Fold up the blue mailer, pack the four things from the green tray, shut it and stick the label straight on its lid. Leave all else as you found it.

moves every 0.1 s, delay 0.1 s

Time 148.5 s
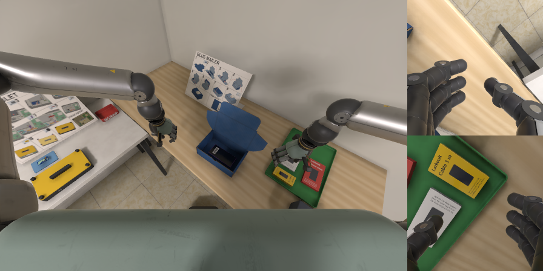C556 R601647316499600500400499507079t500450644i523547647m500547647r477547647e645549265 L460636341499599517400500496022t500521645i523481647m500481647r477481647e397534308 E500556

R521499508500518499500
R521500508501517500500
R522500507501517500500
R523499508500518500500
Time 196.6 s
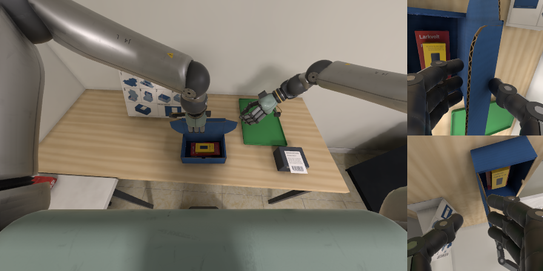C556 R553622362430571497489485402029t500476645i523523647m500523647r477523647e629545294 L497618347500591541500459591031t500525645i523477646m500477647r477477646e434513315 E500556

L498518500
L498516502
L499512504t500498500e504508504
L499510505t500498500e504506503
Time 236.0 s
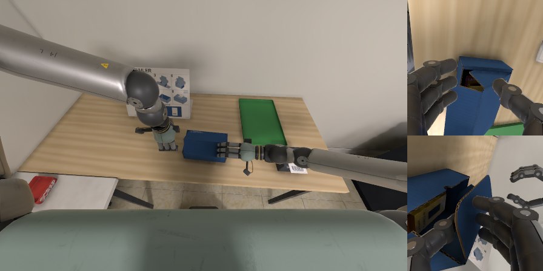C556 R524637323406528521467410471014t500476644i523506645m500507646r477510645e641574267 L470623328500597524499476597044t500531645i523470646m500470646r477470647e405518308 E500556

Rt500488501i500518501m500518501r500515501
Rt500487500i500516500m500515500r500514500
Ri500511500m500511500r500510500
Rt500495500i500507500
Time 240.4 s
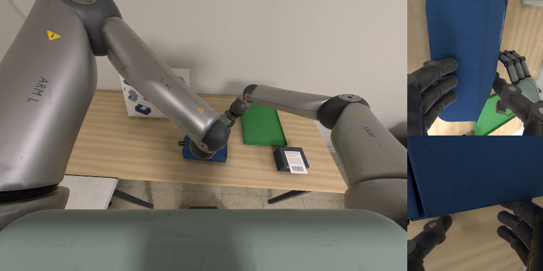C556 R523664370457590502410457502056t500462645i523536647m500536647r477535647e598568315 L507631327505586552509448585044t500531645i523470646m500470646r477470647e458519317 E500556

L500512503
L500512504
L500511506
L500510507
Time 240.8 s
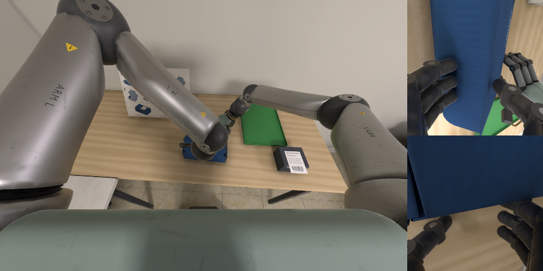C556 R523664370457590502410457502056t500462645i523536647m500536647r477535647e598568315 L507636328505586552509448585044t500531645i523470646m500470646r477470647e459524319 E500556

Ri500501500 L499509509
L499508510
L500507511
L500505510
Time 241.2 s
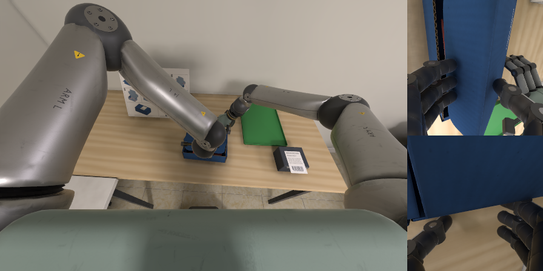C556 R523664370457590502410457502056t500462645i523536647m500536647r477535647e598568315 L508640332505586551509448585044t500531645i523470646m500470646r477470647e457527320 E500556

L500506507
L500508502
L499508498e502505501
L499507496i500501500e504503500
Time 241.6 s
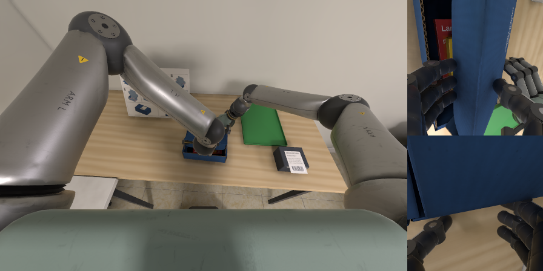C556 R523664370457590502410457502056t500462645i523536647m500536647r477535647e598568315 L508644336505586551509448585044t500531645i523470646m500470646r477470647e456530321 E500556

L499504496e500504501
Lr500500499e499503501
Lr500501499
Lt500499500
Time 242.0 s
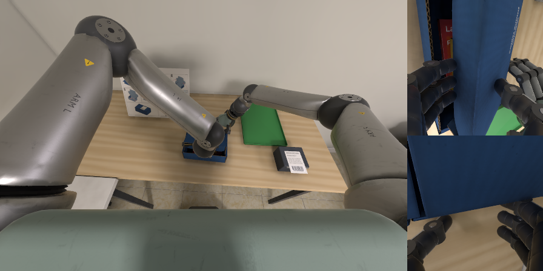C556 R523664370457590502410457502056t500462645i523536647m500536647r477535647e598568315 L508646335505585552509448585046t500533645i523469646m500469647r477469647e458531321 E500556

L500500499499500500500t500496500i500502500m500502500r500503500
L499502496498500500500t500494499i500503500m500503500
L499504493496500500500
L498505492493500501500m500503499r500503500
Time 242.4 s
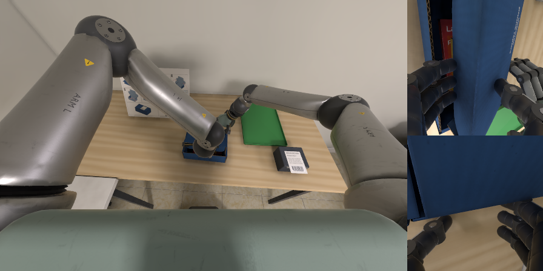C556 R523664370457590502410457502056t500462645i523536647m500536647r477535647e598568315 L508646335505586551509449585046t500533645i523470646m500469647r477470646e458531321 E500556

L498503492491500501500t500494499
Ri500499500 L498503490489500501500
L499504489487500501500t500495499m500501500r500501500
L498505492485500501500t500497500
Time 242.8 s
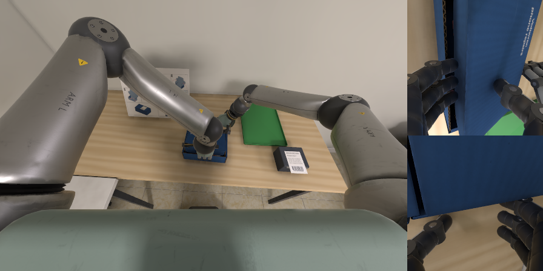C556 R523664369457590502410457502056t500462645i523536646m500536647r477535647e598568315 L507648331504592539510460591043t500532645i523471647m500472646r477472647e453532321 E500556

L498506494484500502500
L499507496485500501500t500501500i500498500m500498500r500498500
L499507497486500501500
L499507497488500501500
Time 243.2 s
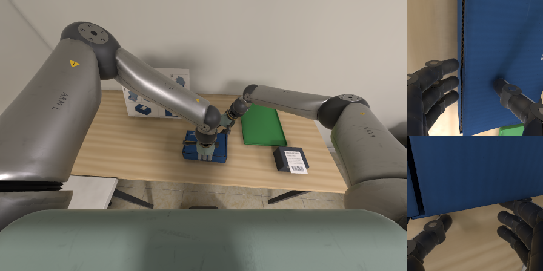C556 R523664369457590502410457502056t500462645i523536647m500536647r477535647e598568315 L507651328502598518510482598042t500532645i523472646m500472646r477472647e448534322 E500556

L499506498492499501500t500499500
L499504499496499500500t500498500
L499503499498500500500
Lt500497500
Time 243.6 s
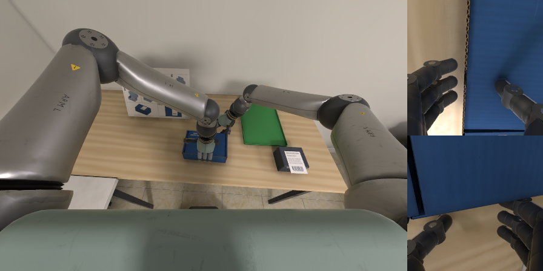C556 R523664370457590502410457502056t500462645i523536647m500536647r477535647e598568315 L507653328501600506510493599046t500533645i523470646m500470646r477470647e447536323 E500556

Lt500497501
R501497500500499499500t500502500i500498500m500498500r500498500 L499501498t500498501i500499500m500499500r500499500
R505489505502496498500t500505500i500495500m500495500r500495500 L499493498498500501500e501494499
R509479511503492497500 L499483499497500501500e499488498
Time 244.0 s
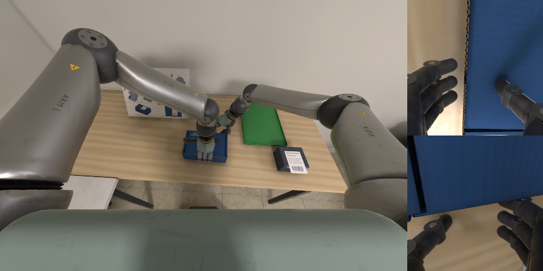C556 R524663370458591501409458501055t500462645i523535647m500535647r477535647e598568315 L507652327501600506510494599046t500533645i523470646m500470646r477470647e447536323 E500556

R513473511504490495500t500505500i500495500m500495500r500495500 L499475501497500501500e496484497
R518470508505489494500t500505500i500496500m500496500r500496500 L496474502496500500500t500501499e492485497
R528466498506486493500i500498500m500498500r500498500 L489478510496500500500e489487497
R539463490507483492500t500511498i500495499m500495499r500495499 L483484519496500501500
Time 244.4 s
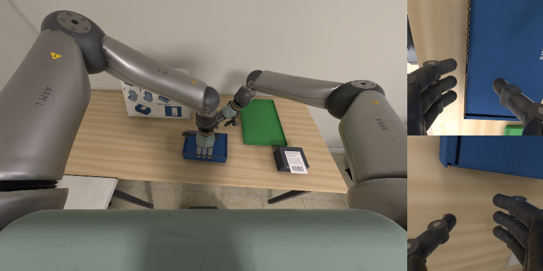C556 R531651374464593502408465483044t500468645i523530647m500530647r477529647e598559317 L506642328500600500510500599045t500532645i523469646m500469646r477469647e445530321 E500556

R544463484507481491500t500501500i500499500m500499500r500499500 L478491526495500501500t500501500
R545467479507481491500t500501500m500499500 L475496530495500500500
R544475471507481491500t500498500 L473498532495500500500
R542485462507481491500 L473498531496500501500
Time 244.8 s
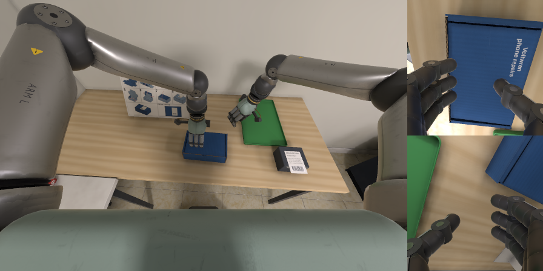C556 R548638368474596504412478458038t500472645i523528646m500528646r477528646e611546310 L498639339499600494510506599046t500533645i523469646m500469646r477469647e438527321 E500556

R541491457507481491500t500499500e536487467 L473497530496500501500
R541494454507481491500e536491463 L472497530496500500500
R538496454507481492500e533497461 L473497530496500500500e502510503
R538497455507481492500 L473498531496500501500e507514504
